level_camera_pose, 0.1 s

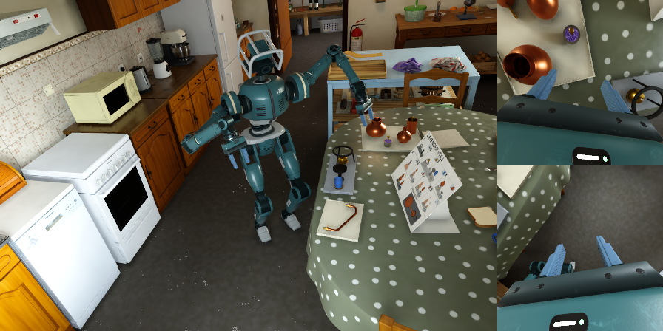R -159 877 1336, 22 93 -30, -81 0 -58, 60. L 573 971 1772, 25 94 -22, -64 0 -77, 84. Base. Camera 1146, -8 56 83, 99 14 0
R460719584522593470419500442060 L643743693525594478436500423084 B500500500

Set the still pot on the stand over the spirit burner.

L651744704527595482447500415084
